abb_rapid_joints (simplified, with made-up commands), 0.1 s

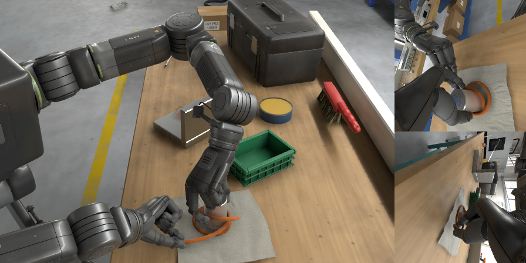R joints 102 10 -101 87 -60 27 88, 489 194 857, 50 50 -70, -71 71 0, 0, tips 14 37 126, 16 54 126, 6 45 62, -10 43 56, -22 42 51. L joints 123 67 -115 101 125 -61 -77, 491 289 870, 25 6 -97, 9 99 8, 49, tips 14 -6 124, 24 -71 127, 7 -70 128, -11 -43 56, -22 -42 51. Torso joints 179. Camera 886 -175 1503, -56 59 -58, 73 68 0
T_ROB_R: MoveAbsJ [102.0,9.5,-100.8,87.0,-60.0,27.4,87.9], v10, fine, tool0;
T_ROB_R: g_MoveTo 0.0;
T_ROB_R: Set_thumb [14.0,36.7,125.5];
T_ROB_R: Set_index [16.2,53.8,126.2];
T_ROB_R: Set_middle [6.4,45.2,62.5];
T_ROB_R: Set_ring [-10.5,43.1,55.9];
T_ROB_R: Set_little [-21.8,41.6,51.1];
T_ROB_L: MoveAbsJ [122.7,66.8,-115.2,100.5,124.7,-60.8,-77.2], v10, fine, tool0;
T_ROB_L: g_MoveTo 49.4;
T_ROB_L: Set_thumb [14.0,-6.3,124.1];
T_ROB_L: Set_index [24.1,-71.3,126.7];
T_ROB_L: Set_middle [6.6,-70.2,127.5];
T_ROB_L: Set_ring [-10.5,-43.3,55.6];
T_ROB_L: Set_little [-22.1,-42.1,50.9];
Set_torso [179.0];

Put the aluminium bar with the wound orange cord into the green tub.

T_ROB_R: MoveAbsJ [101.8,10.0,-100.4,88.0,-60.1,27.5,87.1], v40, fine, tool0;
T_ROB_R: g_MoveTo 0.5;
T_ROB_R: Set_thumb [15.9,54.0,119.6];
T_ROB_R: Set_index [18.8,38.2,120.8];
T_ROB_R: Set_middle [6.4,44.4,63.0];
T_ROB_R: Set_ring [-10.7,43.4,55.6];
T_ROB_R: Set_little [-21.4,41.5,51.1];
T_ROB_L: MoveAbsJ [125.3,68.5,-117.3,105.7,115.6,-53.8,-57.4], v300, fine, tool0;
T_ROB_L: g_MoveTo 34.4;
T_ROB_L: Set_thumb [18.0,-48.3,115.1];
T_ROB_L: Set_index [21.1,-47.5,119.6];
T_ROB_L: Set_middle [5.3,-46.4,117.3];
T_ROB_L: Set_ring [-10.3,-43.0,55.5];
T_ROB_L: Set_little [-21.5,-41.3,51.1];
